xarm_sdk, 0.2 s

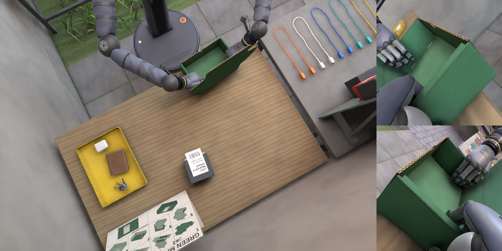R 597 -97 27, 14 9 -99, -12 99 7, 14, tips 15 37 122, 21 66 125, 4 66 124, -13 65 121, -28 67 109. L 570 143 16, 14 -6 -99, 7 100 -5, 4, tips 15 -33 125, 19 -52 123, 4 -52 122, -12 -49 121, -27 -53 109. Base. Camera 928 -303 1174, -14 7 -99, 48 88 0
right.set_servo_cartesian([596.9, -97.0, 27.5, 176.1, 8.8, -173.4])
right.set_gripper_position(122)
right.move_thumb(14.6, 37.3, 121.5)
right.move_index(20.5, 66.0, 124.9)
right.move_middle(4.1, 66.2, 124.2)
right.move_ring(-12.7, 65.3, 121.4)
right.move_little(-27.8, 67.1, 109.2)
left.set_servo_cartesian([570.2, 142.8, 16.4, -177.4, 8.4, 176.3])
left.set_gripper_position(35)
left.move_thumb(15.1, -33.3, 124.9)
left.move_index(19.1, -52.3, 123.4)
left.move_middle(4.4, -52.1, 122.1)
left.move_ring(-11.8, -49.2, 120.6)
left.move_little(-27.4, -53.0, 109.1)
base.move(0.0, 0.0, 0.0)

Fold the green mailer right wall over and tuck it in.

right.set_servo_cartesian([599.3, -97.5, 23.5, 172.5, 8.2, -174.5])
right.set_gripper_position(0)
right.move_thumb(17.7, 57.8, 113.8)
right.move_index(20.4, 49.5, 120.0)
right.move_middle(4.1, 58.4, 122.4)
right.move_ring(-11.6, 60.2, 120.4)
right.move_little(-27.8, 63.8, 109.2)
left.set_servo_cartesian([571.0, 140.5, -2.5, -177.9, 8.2, 175.8])
left.set_gripper_position(0)
left.move_thumb(19.3, -68.6, 109.0)
left.move_index(19.5, -40.3, 118.5)
left.move_middle(4.4, -50.8, 121.4)
left.move_ring(-11.4, -48.0, 119.6)
left.move_little(-27.5, -52.9, 109.1)
base.move(0.1, 0.0, 0.0)
